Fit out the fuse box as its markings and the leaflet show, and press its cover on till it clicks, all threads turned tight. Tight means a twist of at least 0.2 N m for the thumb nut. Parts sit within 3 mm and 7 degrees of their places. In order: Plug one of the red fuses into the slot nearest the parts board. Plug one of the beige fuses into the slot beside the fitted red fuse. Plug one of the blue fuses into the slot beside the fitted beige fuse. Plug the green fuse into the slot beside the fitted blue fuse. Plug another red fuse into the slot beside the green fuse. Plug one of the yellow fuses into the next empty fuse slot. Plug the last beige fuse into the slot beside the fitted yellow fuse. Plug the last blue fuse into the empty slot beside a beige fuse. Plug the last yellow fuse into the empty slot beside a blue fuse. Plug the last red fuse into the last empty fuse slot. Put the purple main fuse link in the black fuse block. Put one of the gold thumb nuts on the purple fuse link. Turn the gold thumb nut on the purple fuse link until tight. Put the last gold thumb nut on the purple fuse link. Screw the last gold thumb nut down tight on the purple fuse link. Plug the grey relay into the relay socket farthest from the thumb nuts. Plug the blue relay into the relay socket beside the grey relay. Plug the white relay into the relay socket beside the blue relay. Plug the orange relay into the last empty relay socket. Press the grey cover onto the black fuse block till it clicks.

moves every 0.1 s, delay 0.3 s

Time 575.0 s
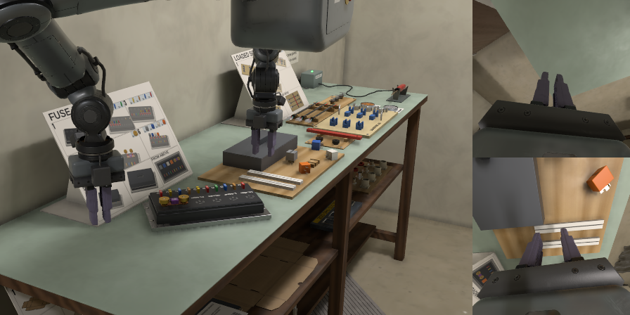C519 R524644676500600500591500459037e566514698 L437627521500600500591500541014e426517459

R529505535500503500500
R519507523500502500500
R511507513500502500500
hold
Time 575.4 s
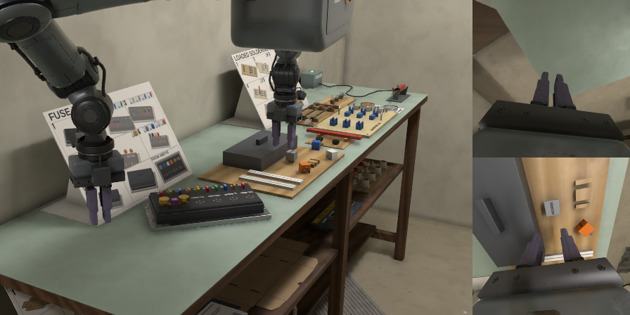C519 R540644695500600500588500453037e574507695 L437627521500600500591500541014e426517459

R501502501
hold
hold
hold
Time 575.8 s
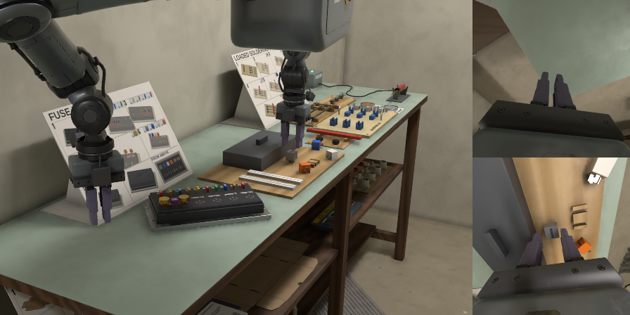C519 R546647702500600500587500451037e574507695 L437627521500600500591500541014e426517459

R500504499
R500508499500499500500
R500512499
R500513500
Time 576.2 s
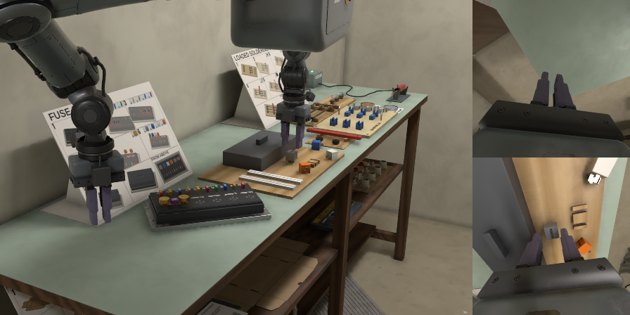C519 R546647702500600500587500451037e573508696 L437627521500600500591500541014e426517459

R500512500
R499509500
R500505500
R500502500501500500500
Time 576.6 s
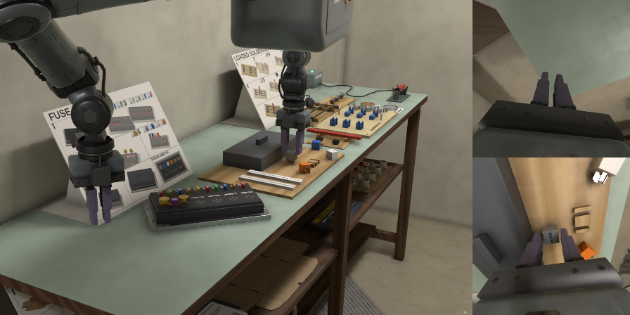C519 R546652702500600500588500452037e571511696 L437627521500600500591500541014e426517459

hold
R500500500
hold
hold
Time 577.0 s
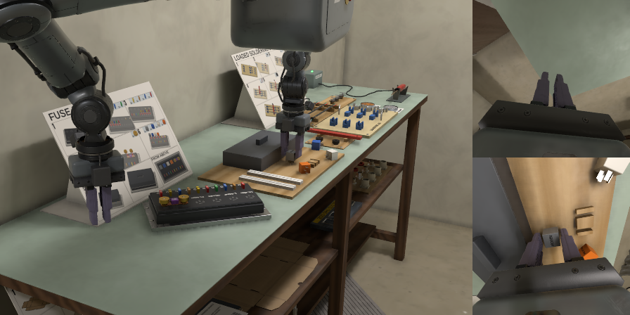C519 R545654702500600501588500452037e569513697 L437627521500600500591500541014e426517459

R500500500500500500464
hold
hold
hold
hold
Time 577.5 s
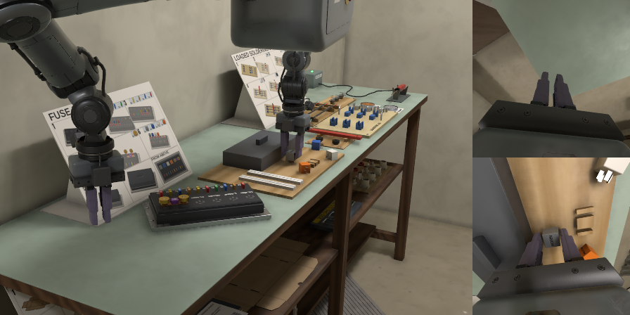C519 R545654702500600501588501452037e569513697 L437627521500600500591500541014e426517459

hold
R500499500
R500496499
R499491498500498500500
R496487490500494500500
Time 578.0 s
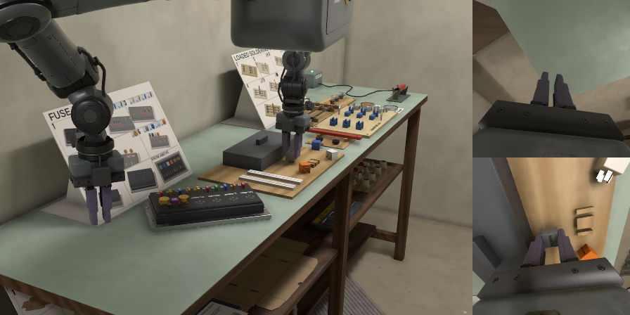C519 R545654702500600501588500452027e570513697 L437627521500600500591500541014e426517459

R492485478500489500500
R486486464500481500500
R482489453499475500500
R480491448500473500500
